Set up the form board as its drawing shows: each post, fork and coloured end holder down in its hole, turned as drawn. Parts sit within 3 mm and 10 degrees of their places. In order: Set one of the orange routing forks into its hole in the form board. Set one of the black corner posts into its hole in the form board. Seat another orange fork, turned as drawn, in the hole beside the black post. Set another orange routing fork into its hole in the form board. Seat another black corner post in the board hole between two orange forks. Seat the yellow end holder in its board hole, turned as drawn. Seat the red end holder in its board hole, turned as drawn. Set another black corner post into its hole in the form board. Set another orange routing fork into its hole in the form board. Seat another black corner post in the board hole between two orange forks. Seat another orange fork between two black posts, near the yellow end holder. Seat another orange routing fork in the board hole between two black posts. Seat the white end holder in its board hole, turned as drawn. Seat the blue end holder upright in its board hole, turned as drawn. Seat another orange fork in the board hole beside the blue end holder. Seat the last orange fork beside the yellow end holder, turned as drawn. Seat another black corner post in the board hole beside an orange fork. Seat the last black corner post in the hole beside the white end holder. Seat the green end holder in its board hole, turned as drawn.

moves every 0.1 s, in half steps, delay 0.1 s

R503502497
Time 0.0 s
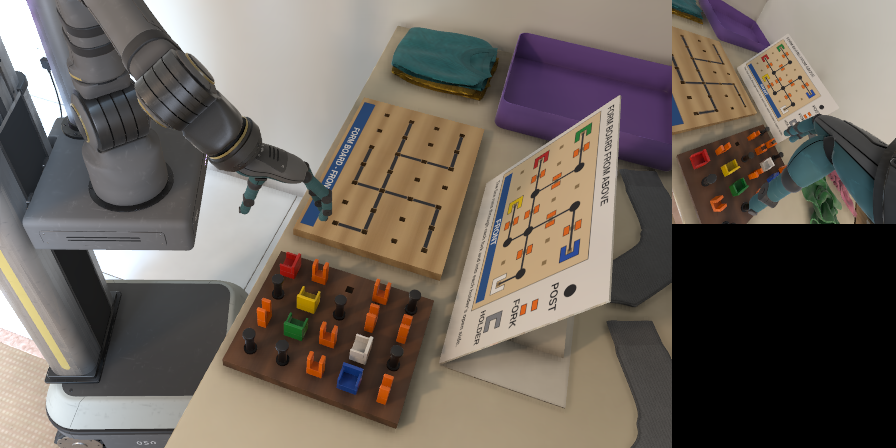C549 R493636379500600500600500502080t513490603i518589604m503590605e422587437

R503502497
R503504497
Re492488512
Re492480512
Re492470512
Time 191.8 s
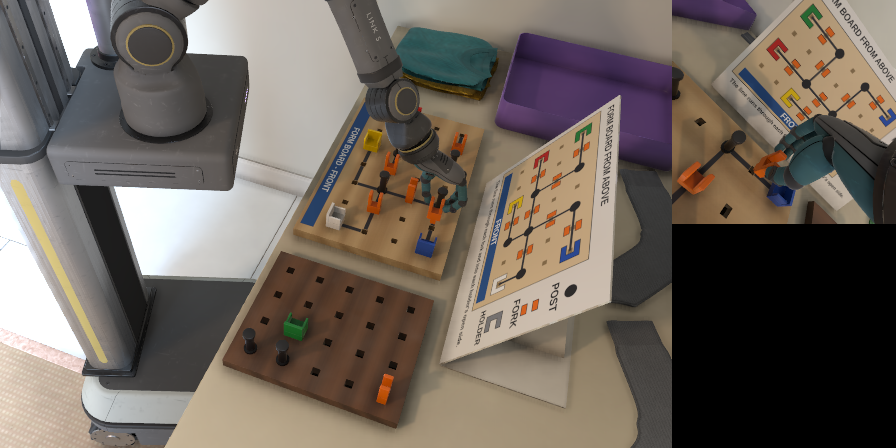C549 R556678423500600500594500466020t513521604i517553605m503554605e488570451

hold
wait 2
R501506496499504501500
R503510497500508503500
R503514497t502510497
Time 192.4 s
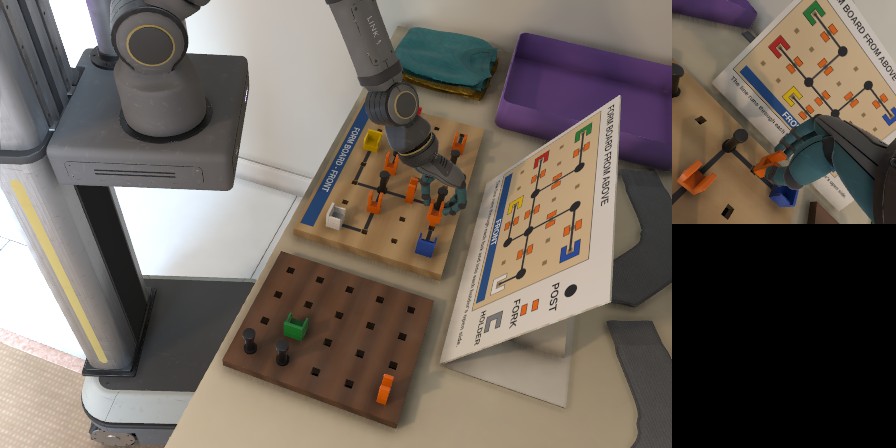C549 R556679423500600500594500466020t513521604i517553605m503554605e489571451

R503514497
R501514496500502500500
R503514497
R503514497
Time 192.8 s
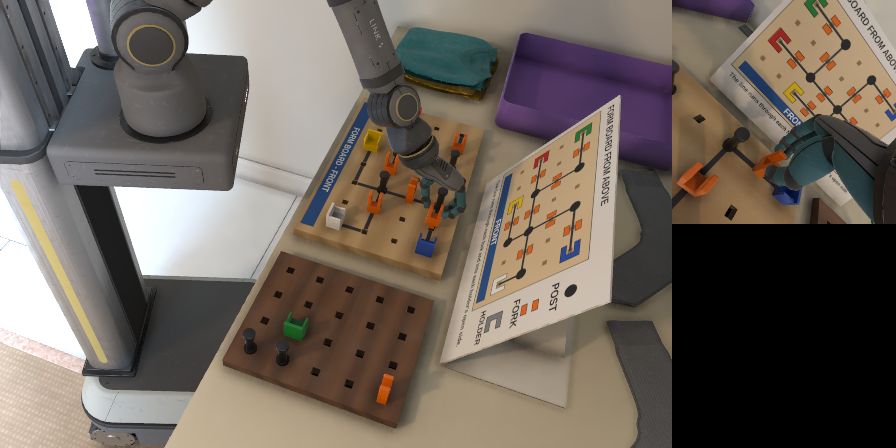C549 R556681423499600500593501462020t513522604i517553605m503554605e490573452

R501516499e505516530
R501516499
R501516499
hold
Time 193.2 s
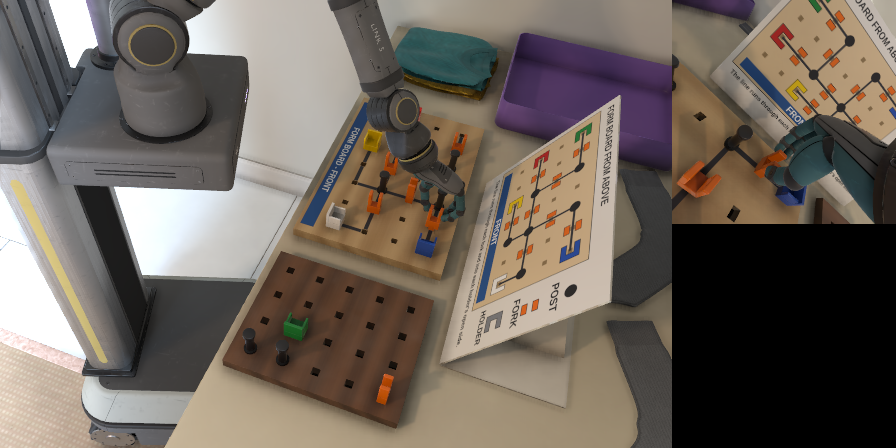C549 R557683423499600500593501462020t513522604i517553605m503554605e491575454

R500508497t500507499i500495499m500498500
Rt500502500i500498500m500499500
R500502497t500499500i500501500m500501500
Rt500499500i500501500m500501500
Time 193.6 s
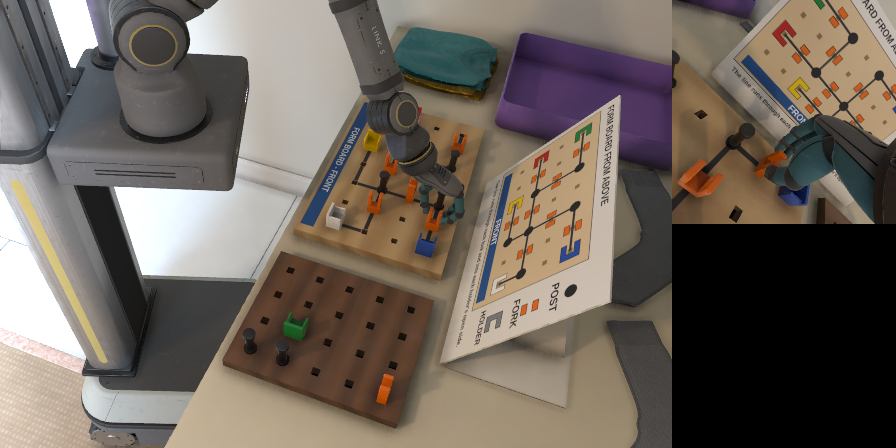C549 R557685423499600500593501462020t513521604i518554606m503554605e492576455

Rt500498500i500502500m500502500
Rt500498500i500503500m500503500
Rt500495500i500507500m500507500
Rt500496500
Rt500498500
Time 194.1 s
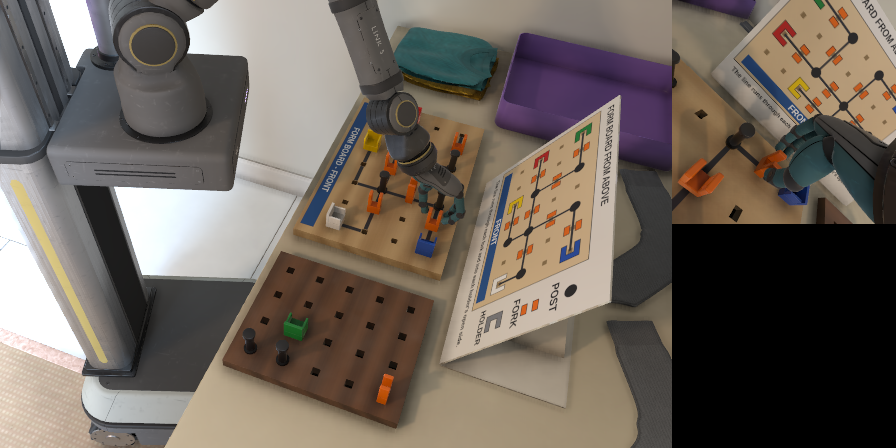C549 R557685423499600500593501462027t513518604i518558606m503558605e492576455

hold
hold
hold
R501478493t500503500i500496500m500497500
R497454483i500497500m500499500
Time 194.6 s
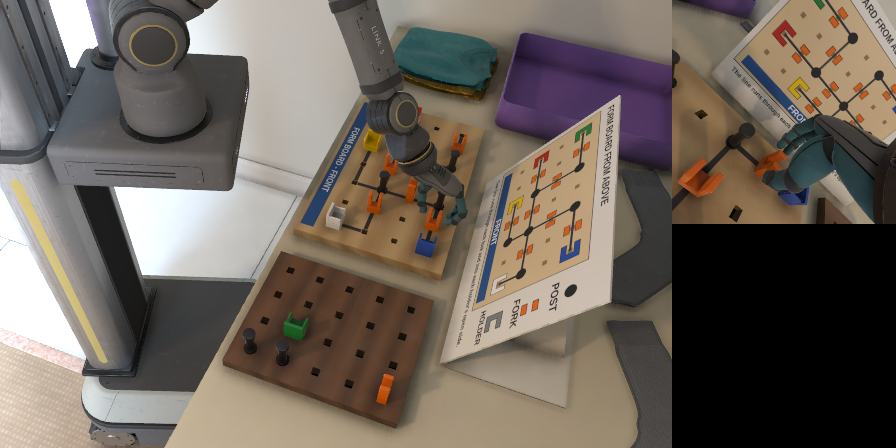C549 R557685423499600500593501462034t513516604i518562606m503562605e492576455

R487442452t500507499i500495499m500497499
R476448417t500503500i500498500m500497500
R465468388t500503500i500496500m500498500
R461484374500498500500t500499500i501500500e481480423
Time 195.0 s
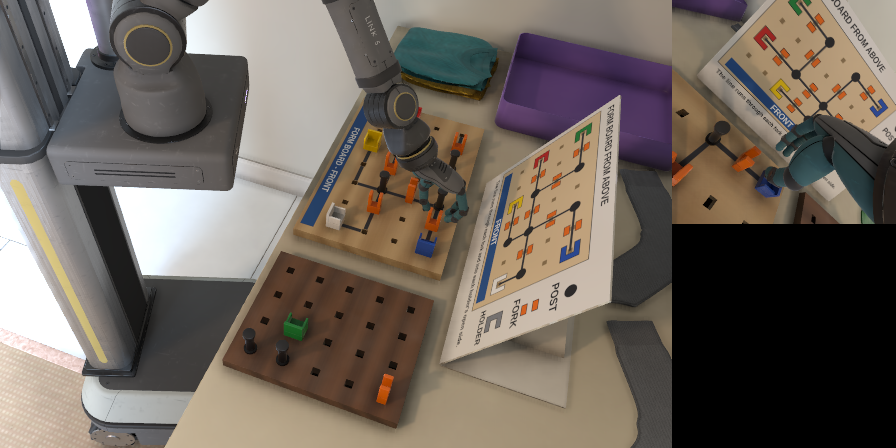C549 R554676415499600500593501462025t513521604i518558605m503559605e488569448

R458496369t500502500i500498500m500499500e487492428
R459500367t499500500i500501500e490500431
R459502367500498500500e489506432
R459502367t500499500e490510437
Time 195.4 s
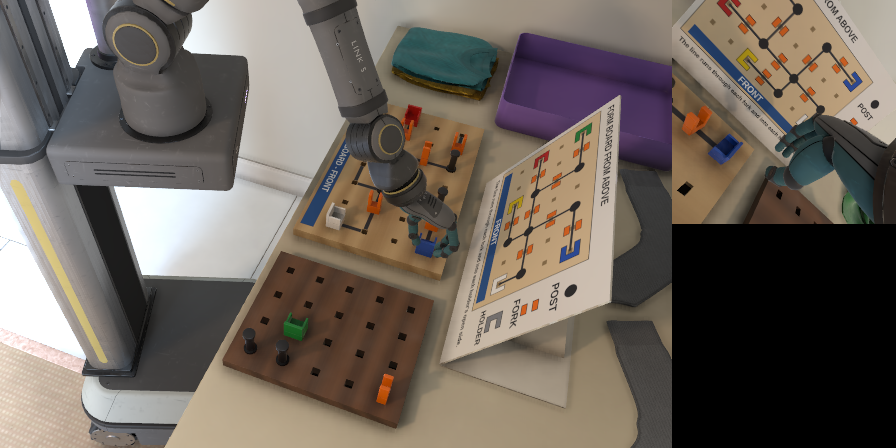C549 R547675394500600500593500463023t513522604i518557605m503558605e485567433

R459502367500498500500e494514442
R459502367e497518448
R459502367
R458502369500498500500
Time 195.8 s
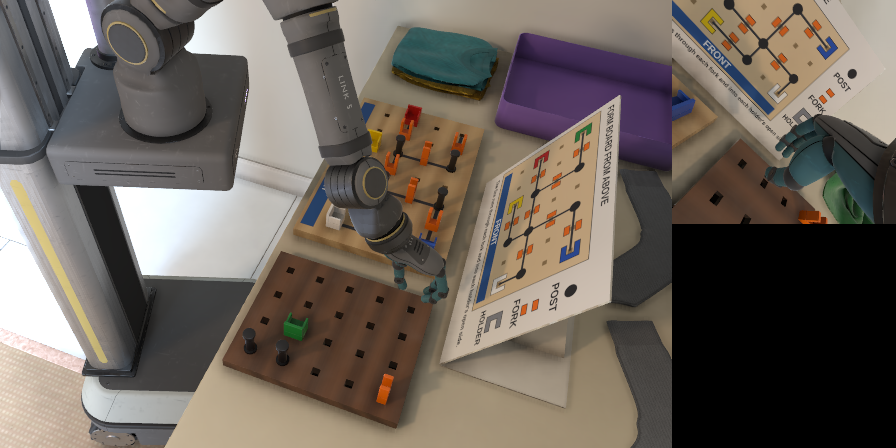C549 R540675373500600500593500464024t513521604i518557606m503558605e484570422

R460506370
R461510377
R468514394500498500500
R476514417
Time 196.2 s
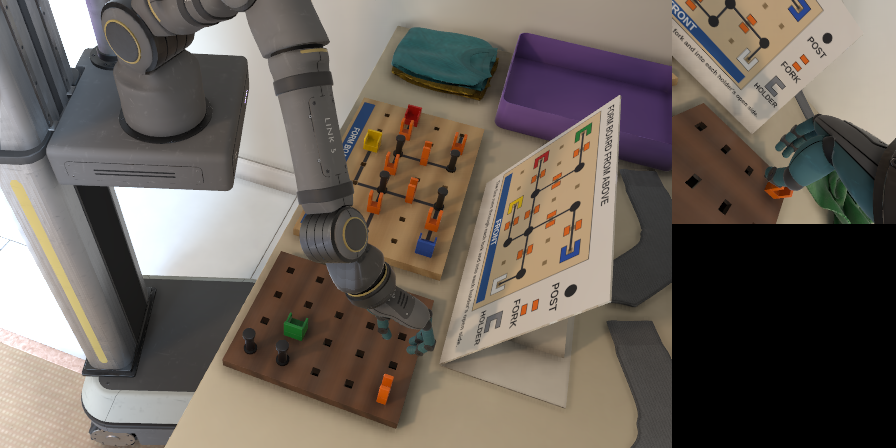C549 R533675353499600500594501465024t513521604i518557606m503558605e485577412

R484516444
R490516464
R495514479
hold
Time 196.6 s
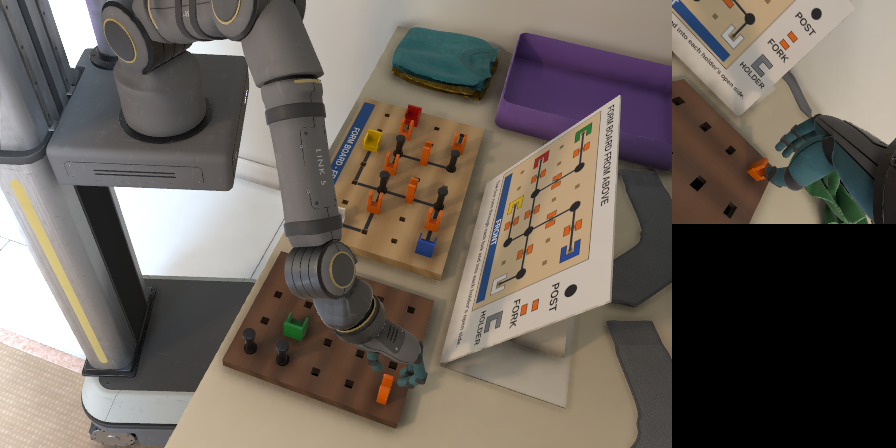C549 R530678343499600500594501466024t513521604i518557606m503558605e484583406

hold
hold
R501518496
R501534496
R501554496
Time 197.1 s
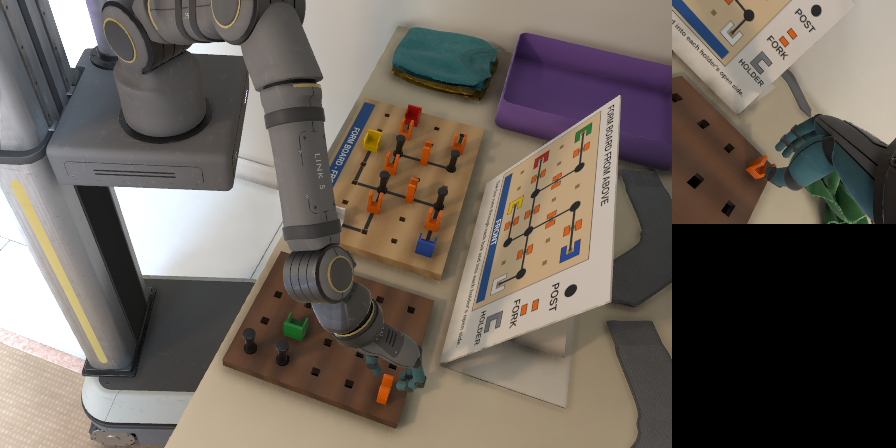C549 R530678343500600500594500466024t513521604i518557606m503558605e484584405

R501560499
R501558499
R501548499t500502500i500496500m500497500
R501534496t500504500i500494500m500495500
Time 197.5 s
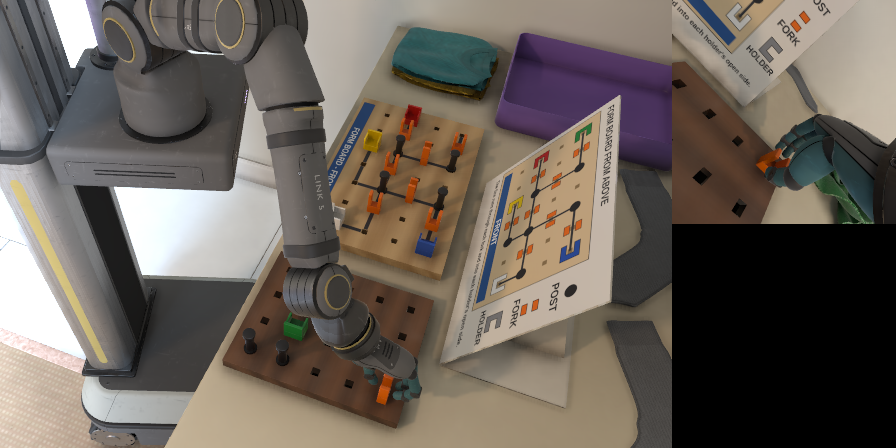C549 R530687343499600500594501466024t513521604i518557606m503558605e485589403

R501524496m500495500
R501514496t500504501i500494500m500495500
Rt500503500i500494500m500495500
Rt500504500i500494500m500495500
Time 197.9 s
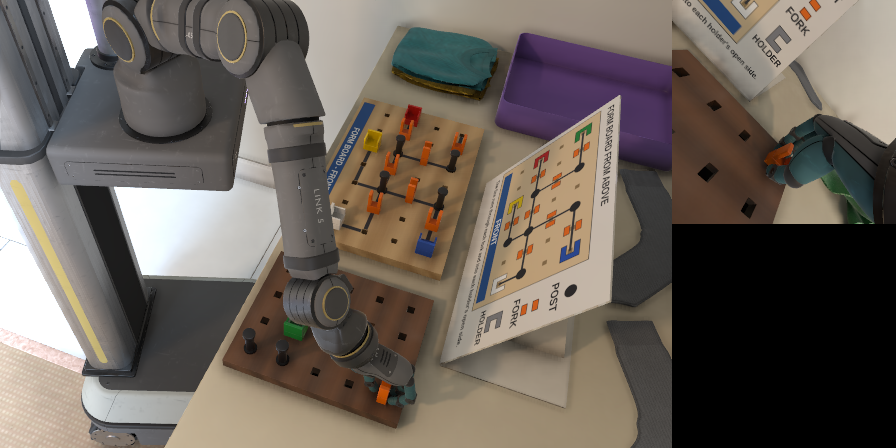C549 R529691343499600500594501466015t513524604i518551606m503553605e486592401

Rt500505500i500499500m500495500
Rt500503499i500496498m500499499
R501500496t500508497i499493497m500498498
R501480496t501513496i499489496m500497498
